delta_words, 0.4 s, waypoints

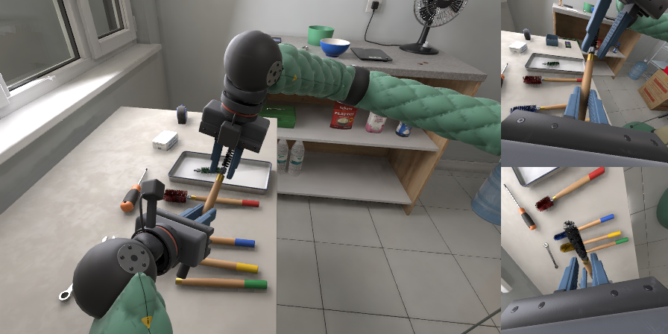R -39 323 431, -23 97 -1, 95 23 -21, 24. L -69 378 364, 36 36 86, 92 0 -38, 16. Camera 577, 3 59 81, 100 -4 0

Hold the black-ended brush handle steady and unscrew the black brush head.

R left 7 down 1 away 3 tipnear 16 cw 31 tipright 40 L right 1 near 1 tipaway 0 close 16
